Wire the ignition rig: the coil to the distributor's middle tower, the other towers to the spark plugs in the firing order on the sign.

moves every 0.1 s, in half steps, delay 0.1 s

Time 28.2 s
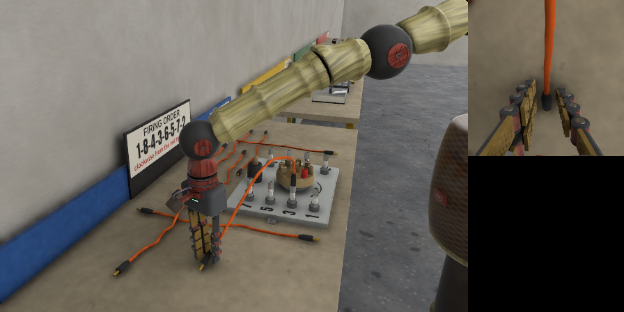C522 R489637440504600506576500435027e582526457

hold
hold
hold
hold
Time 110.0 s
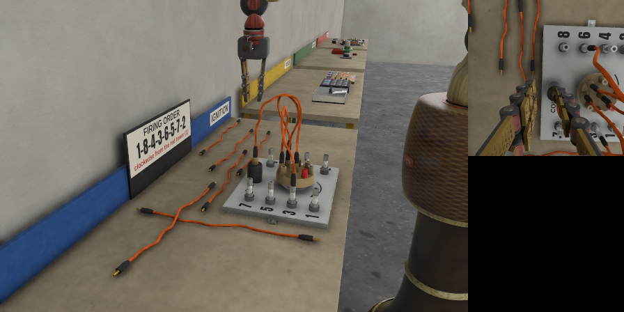C522 R518576565502600504596500474027e611456548

R480620531485508507500
R487624527487504507500
R489626525487502507500
R490622520487500509500
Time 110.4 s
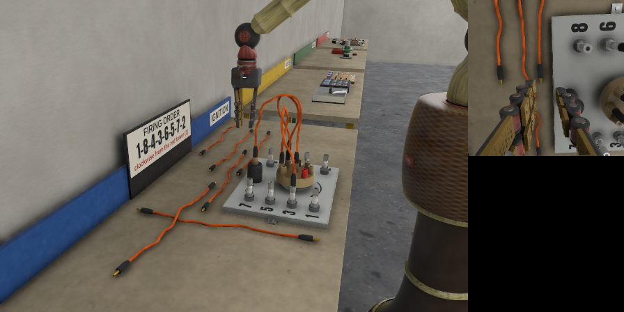C522 R513602572499600493595499468027e601472556

R492608512491500508500
R496588503495500505500
R499562496
R503542493
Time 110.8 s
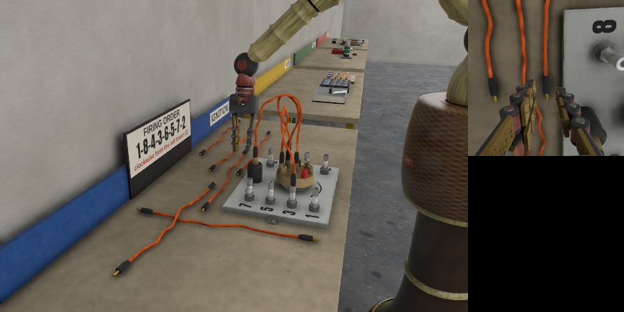C522 R511623574496599486595499468027e594488562

R503518495
hold
R502496500
hold
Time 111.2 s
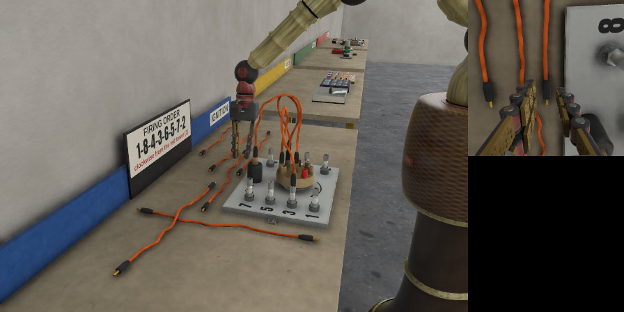C522 R511627574495599487595500468027e593492562

hold
hold
R501496496
hold
hold
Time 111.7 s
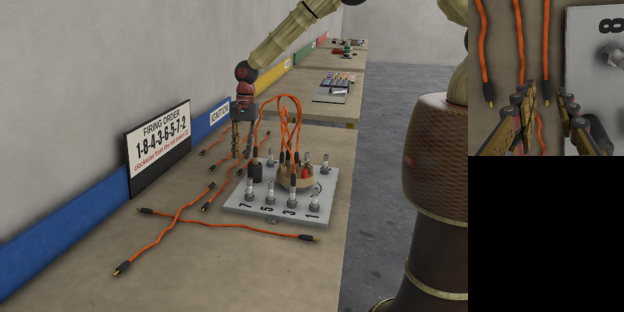C522 R511628574495599487595500468027e593492562

R504496497
hold
hold
R501512496
R501530494
